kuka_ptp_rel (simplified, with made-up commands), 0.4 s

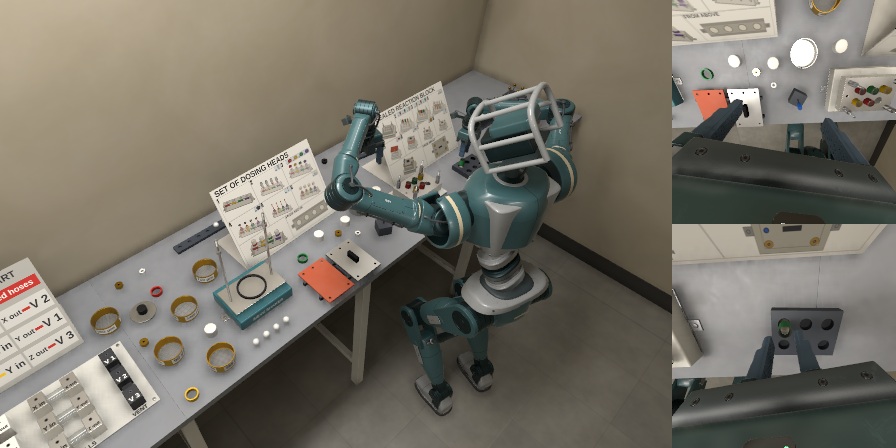R joints 105 51 -107 100 99 -83 22, 472 -251 914, 1 1 -100, 43 -90 0, 29. L joints 145 60 -117 108 -59 103 -135, 373 295 1110, 0 -1 -100, 0 -100 1, 110. Torso joints 331. Base. Camera -699 965 2094, 62 -33 -71, -47 -88 0

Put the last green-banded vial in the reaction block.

R: PTP_REL {A1 -1.60, A2 -0.54, A3 -3.13, A4 -0.09, A5 -1.67, A6 3.72, A7 0.23}
L: PTP_REL {A1 0.10, A2 -0.11, A3 0.08, A4 -0.18, A5 0.13, A6 0.17, A7 -0.02}
SET_torso({t1 -1.4})
